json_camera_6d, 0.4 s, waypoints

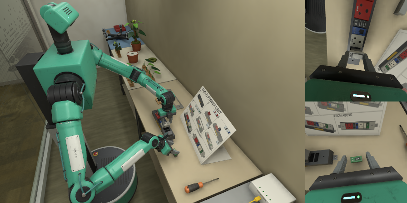R 128 275 1035, 68 35 64, 39 56 -73, 60. L 96 141 1182, 3 78 62, 94 -24 25, 43. Base. Camera 942, -4 -78 -62
{"right": {"position": [0.128, 0.275, 1.035], "rotation": [0.617, -0.748, -0.245, 0.390, 0.561, -0.730], "gripper": 0.060}, "left": {"position": [0.096, 0.141, 1.182], "rotation": [-0.344, -0.575, 0.742, 0.938, -0.237, 0.252], "gripper": 0.043}, "base": [0.000, 0.000, 0.000]}

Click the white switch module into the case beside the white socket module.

{"right": {"position": [0.128, 0.275, 1.035], "rotation": [0.613, -0.753, -0.239, 0.399, 0.556, -0.729], "gripper": 0.060}, "left": {"position": [0.094, 0.146, 1.183], "rotation": [-0.328, -0.574, 0.751, 0.944, -0.224, 0.241], "gripper": 0.034}, "base": [0.000, 0.001, 0.000]}
